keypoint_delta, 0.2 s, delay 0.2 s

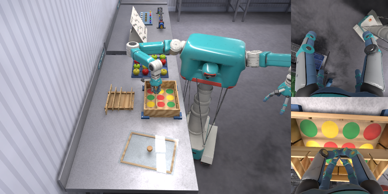R 69 973 1135, 4 100 -2, 69 -1 73, 3, tips 0 -7 121, 8 0 122, 0 9 122, -8 0 123. L 700 772 805, 0 100 0, -94 0 34, 126, tips 0 73 123, 73 0 123, 0 -73 123, -73 0 123. Base. Camera 1067, 0 67 74, 100 0 0

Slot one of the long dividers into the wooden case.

R500521499503499505498499498t500527477i462500461m500464465r538500460 L500500500
